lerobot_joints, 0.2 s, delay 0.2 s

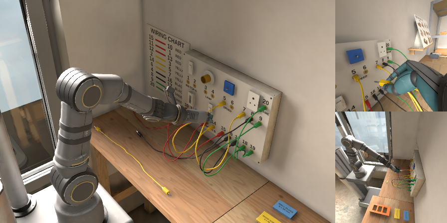R joints 3 6 12 128 65 -34 13, 555 0 276, 77 23 -60, 37 -92 13, 2, tips 13 29 105, 14 48 106, 6 38 53. Torso joints 574. Base. Camera -183 -690 993, 52 64 -57, 77 -63 0
{"j1.pos": 2.9, "j2.pos": 5.6, "j3.pos": 12.5, "j4.pos": 127.6, "j5.pos": 65.0, "j6.pos": -34.4, "j7.pos": 12.6, "grip.pos": 2, "thumb_x.pos": 13.1, "thumb_y.pos": 28.9, "thumb_z.pos": 104.5, "index_x.pos": 13.7, "index_y.pos": 48.4, "index_z.pos": 105.8, "middle_x.pos": 5.6, "middle_y.pos": 37.8, "middle_z.pos": 52.8, "t1.pos": 573.7, "forward.pos": 0.0, "left.pos": 0.0, "turn_left.pos": 0.0}

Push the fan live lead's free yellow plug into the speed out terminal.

{"j1.pos": -2.2, "j2.pos": 22.1, "j3.pos": 14.9, "j4.pos": 103.7, "j5.pos": 94.8, "j6.pos": -51.0, "j7.pos": -2.1, "grip.pos": 1, "thumb_x.pos": 14.1, "thumb_y.pos": 45.0, "thumb_z.pos": 99.0, "index_x.pos": 15.7, "index_y.pos": 32.5, "index_z.pos": 99.8, "middle_x.pos": 5.6, "middle_y.pos": 37.9, "middle_z.pos": 52.7, "t1.pos": 573.7, "forward.pos": 0.2, "left.pos": 0.0, "turn_left.pos": 0.0}
